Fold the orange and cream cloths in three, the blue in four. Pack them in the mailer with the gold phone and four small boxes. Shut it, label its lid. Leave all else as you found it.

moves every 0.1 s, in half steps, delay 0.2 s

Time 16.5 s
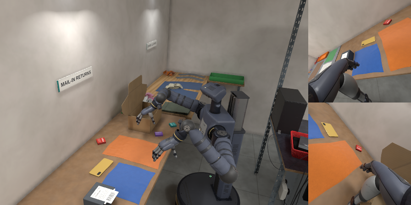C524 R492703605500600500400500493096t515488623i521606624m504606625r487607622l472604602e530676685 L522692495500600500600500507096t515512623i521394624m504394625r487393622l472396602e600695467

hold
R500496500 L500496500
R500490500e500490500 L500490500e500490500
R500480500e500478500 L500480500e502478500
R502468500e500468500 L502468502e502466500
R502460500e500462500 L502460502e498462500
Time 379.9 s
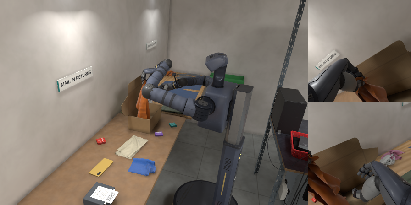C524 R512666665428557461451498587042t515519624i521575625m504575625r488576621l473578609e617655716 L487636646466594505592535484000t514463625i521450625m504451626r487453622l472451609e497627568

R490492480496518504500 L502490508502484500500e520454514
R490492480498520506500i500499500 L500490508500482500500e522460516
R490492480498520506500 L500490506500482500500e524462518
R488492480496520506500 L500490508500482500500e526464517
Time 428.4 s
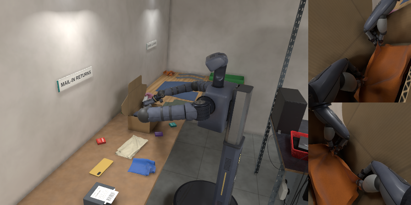C524 R487724687478597496404477482000t515546623i522553627m502547626r488547622l472549609e597665708 L476726651485597517564522426000t513462625i521450626m504451626r487453622l472451609e492658548

Rt501497499i499501498m501509499r499514501l500508501 Lt502495497i500497499m501491500r500487501l499489501
Rt498483501i499508499m499514500r500516500l499516501 Lt502509500i499487500m501488500r499484500l500483500
Rt499480502i499507498m500513500r500511500l500513500 Lt501513501i499485500m500488500r500489500
Rt499480502i499511499m500514500r500508499l501507499 Lt502515501i498486499m500489499r500492499l501493499
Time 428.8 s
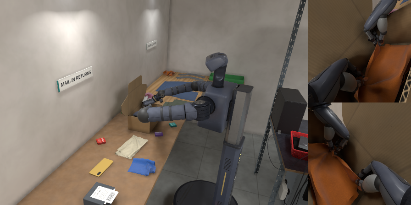C524 R487724687478597496404477482000t516546623i522555627m504549625r487551622l472553610e597665708 L476727650485597517564522426000t514460624i523449626m504448625r487449622l471447609e492658548

Rt500492501i500507500m500507500l501505499 Lt500506501i499494500m500494500l501496500
Rt500499500i500503500 Lt500501500i500499500m500498500r500497500
Rm500499500
Rt500502500i500499500m500499500r501501501
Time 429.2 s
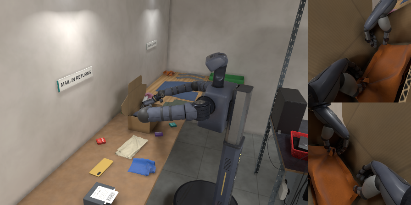C524 R487723687478597496404477482025t515526625i521566625m504566625r487564621l472565609e597665708 L476727650485597517564522426025t515473624i521433625m504434625r487436621l472434609e492658548

Rr501501501
hold
hold
R500492500500500502500 L500492500504500502500e498492498
R500486498498500506500l500501500 L498486500506500504500r500499500e498494492
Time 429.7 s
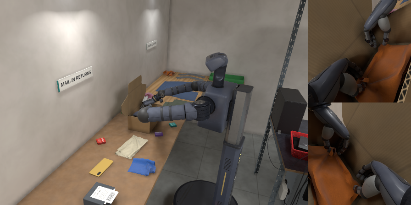C524 R487723687478597496404477482022t515528625i521565625m504565625r488566622l472568609e597665708 L476727650485597517564522426023t515472625i521434625m504435625r487434622l473432610e492658548

R500482498498500508500 L498482498506500506500
R500484498498498508500i500501500m500501500 L500482498506500506500m500499500l500499500
R500484500498500508500e508492506 L498482500506500506500
R500486500498500508500t500499500 L498484500506500504500t500501500i500499500
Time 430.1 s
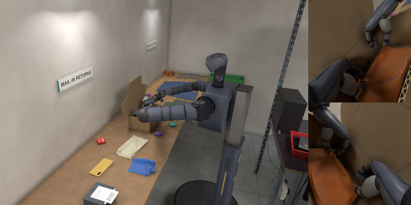C524 R487721687473596495405473482022t515528625i521565625m504565625r488566622l472568609e599665708 L475724650482596521563527427023t515472625i521434625m504435625r487433622l473432610e492657547

R498484498500500508500 L498484500506500504500
R500482498500500506500t500497500i500502500m500502500r499502499l500502500 L498482498506500504500t500502500i500498500m500498500r500498500l500498500
R506470498 L502468496502500502500t500502500i500498500
R510458496500502498500t500497500i500504500m500504500r500504500l500504500 L506454492498498498500t500504500i500496500m500496500r500496500l500496500
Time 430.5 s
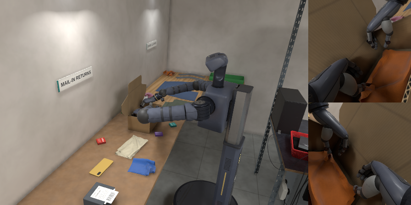C524 R486717687468595494407467482024t515527625i521566625m504566625r488566622l472568609e600664709 L475720651479595525562533429025t515473625i521434625m504434625r487433622l473431610e491657544

R512452496500502494500 L508446492496498498500t500503500e494454492
R512452494500502494500t500497500i500503500m500503500r500504500l500504500 L510446492496498496500t500503500i500497500m500497500r500497500l500497500
R512452494502502494500t500497500i500503500m500503500r500503500 L508446492496498496500t500503500i500498500m500497500r500497500l500497500
R512452496502502494500t500496500i500503500m500503500r500503500l500503500 L508448490494498496500t500503500i500497500m500497500r500497500l500497500
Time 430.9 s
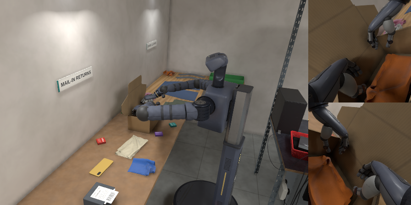C524 R488708686470595495406469483031t515524625i521570625m504570625r488570622l472572609e602661711 L476710649479595524563532429032t515476625i521430625m504430625r487429622l473428610e491652542

R512452496500502494500t500496500i500503500m500503500r500503500l500503500 L508446490494498496500t500503500i500497500m500497500r500497500l500497500
R510456496500502494500 L508450492496498496500
R506472498 L506468496
hold
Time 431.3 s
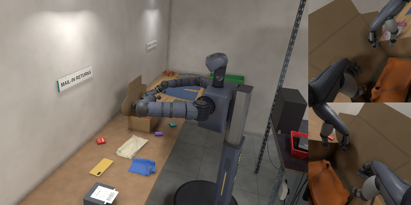C524 R491698685474596496405473485038t515520625i521574625m504574625r488574622l472576609e603656713 L478699647482596520565527429038t515479625i521427625m504426625r487426622l472424610e490644541

L500500500
hold
hold
hold
